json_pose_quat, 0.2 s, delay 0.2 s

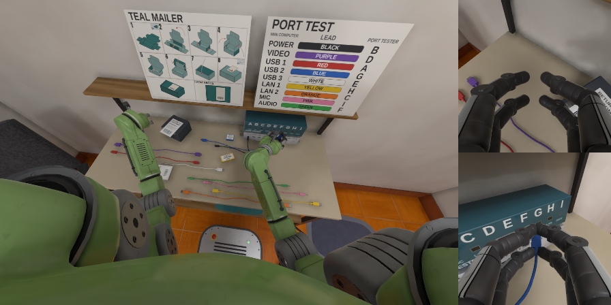R 583 -170 145, 81 -48 -34, -51 -86 0, 0, tips 18 -2 147, 18 7 148, -18 11 147, -18 -7 147. L 571 519 160, 59 45 -67, 60 -80 0, 13, tips 18 15 146, 18 -14 147, -18 -14 147, -18 14 147. Base. Camera 101 10 736, 52 7 -85, 13 -99 0
{"right": {"position": [0.583, -0.170, 0.145], "rotation": [0.153, 0.789, -0.216, 0.554], "gripper": 0.000, "thumb": [0.018, -0.002, 0.147], "index": [0.018, 0.007, 0.148], "middle": [-0.018, 0.011, 0.147], "ring": [-0.018, -0.007, 0.147]}, "left": {"position": [0.571, 0.519, 0.160], "rotation": [0.131, -0.867, -0.290, -0.384], "gripper": 0.013, "thumb": [0.018, 0.015, 0.146], "index": [0.018, -0.014, 0.147], "middle": [-0.018, -0.014, 0.147], "ring": [-0.018, 0.014, 0.147]}, "base": [0.000, 0.000, 0.000]}

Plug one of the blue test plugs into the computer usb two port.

{"right": {"position": [0.568, -0.146, 0.131], "rotation": [0.073, 0.811, -0.101, 0.572], "thumb": [0.018, 0.029, 0.125], "index": [0.018, -0.037, 0.113], "middle": [-0.018, -0.033, 0.116], "ring": [-0.018, 0.036, 0.114]}, "left": {"position": [0.570, 0.519, 0.160], "thumb": [0.018, 0.015, 0.147], "index": [0.018, -0.015, 0.147], "middle": [-0.018, -0.015, 0.147], "ring": [-0.018, 0.015, 0.147]}}
